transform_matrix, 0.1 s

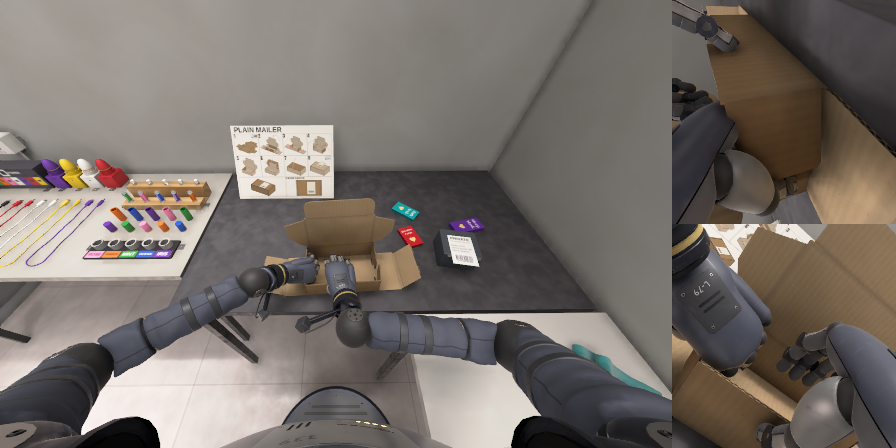R 454 12 78, 48 9 -87, 86 16 49, 52, tips 15 13 125, 21 79 125, 4 79 125, -12 80 122, -28 82 109. L 520 90 28, 77 -4 -63, 9 99 5, 0, tips 11 -37 124, 21 -49 125, 5 -49 124, -12 -47 121, -27 -49 110. Base. Head 0 48. Camera 125 -1 672, 67 0 -74, 0 -100 0
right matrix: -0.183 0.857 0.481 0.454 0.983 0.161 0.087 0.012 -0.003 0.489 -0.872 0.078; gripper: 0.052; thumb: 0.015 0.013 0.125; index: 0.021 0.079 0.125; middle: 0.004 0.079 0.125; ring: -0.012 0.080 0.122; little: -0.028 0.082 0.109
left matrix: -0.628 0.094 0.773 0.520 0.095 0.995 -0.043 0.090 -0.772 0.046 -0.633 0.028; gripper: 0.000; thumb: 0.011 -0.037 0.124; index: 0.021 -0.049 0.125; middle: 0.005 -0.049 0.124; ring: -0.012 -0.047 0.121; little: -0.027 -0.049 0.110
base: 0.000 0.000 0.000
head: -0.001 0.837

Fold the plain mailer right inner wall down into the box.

right matrix: -0.180 0.855 0.487 0.463 0.984 0.158 0.086 0.012 -0.004 0.495 -0.869 0.077; gripper: 0.037; thumb: 0.016 0.028 0.124; middle: 0.004 0.080 0.125; ring: -0.012 0.080 0.121; little: -0.028 0.081 0.109
left matrix: -0.631 0.098 0.770 0.519 0.105 0.994 -0.041 0.093 -0.769 0.055 -0.637 0.015; thumb: 0.018 -0.071 0.107; index: 0.019 -0.030 0.115; middle: 0.005 -0.042 0.120; ring: -0.011 -0.044 0.120
